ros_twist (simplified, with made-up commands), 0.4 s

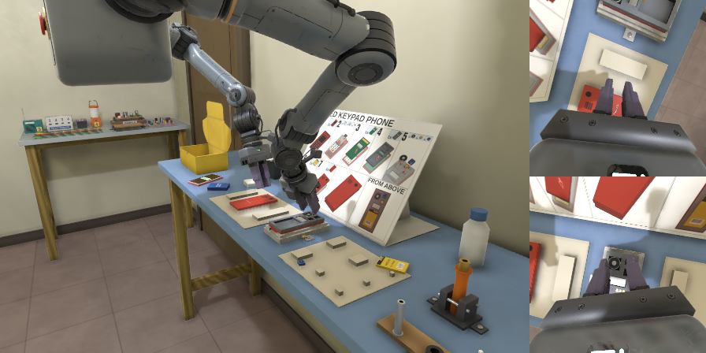R 482 1 994, 50 17 -85, 33 -94 0, 31. L 431 179 1020, 6 -36 -93, -99 -16 0, 20. Base. Camera -99 -757 1382, 47 83 -30, 86 -50 -2

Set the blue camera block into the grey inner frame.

right_twist: {linear: {x: -0.101, y: -0.106, z: 0.004}, angular: {x: -0.04, y: 0.09, z: 0.68}}
right_gripper: {position: 0.031}
left_twist: {linear: {x: 0.000, y: 0.000, z: 0.000}, angular: {x: 0.00, y: 0.00, z: 0.00}}
left_gripper: {position: 0.020}
cmd_vel: {linear: {x: 0.000, y: 0.000}, angular: {z: 0.000}}
